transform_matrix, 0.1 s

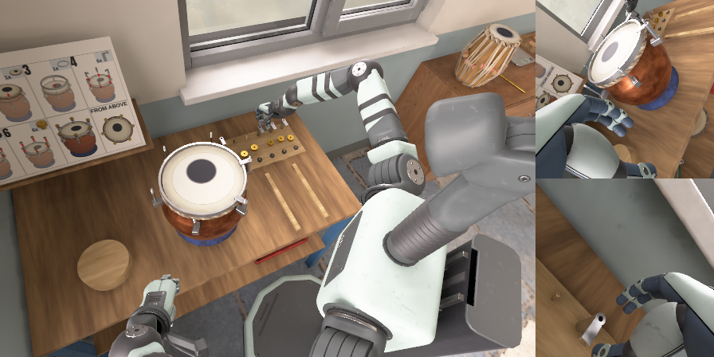R 518 -502 93, 0 1 -100, 79 -61 0, 47, tips 13 9 104, 20 69 105, 5 69 106, -8 33 56. L 397 241 322, -3 -1 -100, -51 86 0, 43, tips 13 -12 105, 20 -67 105, 5 -67 105, -8 -34 55. Base. Camera 246 316 1012, 13 -54 -83, -90 -42 13
right matrix: 0.611 0.791 0.002 0.518 0.791 -0.611 0.006 -0.502 0.006 -0.002 -1.000 0.093; gripper: 0.047; thumb: 0.013 0.009 0.104; index: 0.020 0.069 0.105; middle: 0.005 0.069 0.106; ring: -0.008 0.033 0.056
left matrix: -0.862 -0.506 -0.027 0.397 -0.506 0.862 -0.013 0.241 0.030 0.003 -1.000 0.322; gripper: 0.043; thumb: 0.013 -0.012 0.105; index: 0.020 -0.067 0.105; middle: 0.005 -0.067 0.105; ring: -0.008 -0.034 0.055
base: 0.000 0.000 0.000

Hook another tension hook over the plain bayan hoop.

right matrix: 0.612 0.791 0.005 0.518 0.791 -0.612 0.005 -0.502 0.007 0.001 -1.000 0.088
left matrix: -0.862 -0.506 -0.027 0.397 -0.506 0.862 -0.014 0.241 0.031 0.002 -1.000 0.322; index: 0.020 -0.068 0.105; middle: 0.005 -0.068 0.105; ring: -0.008 -0.033 0.055
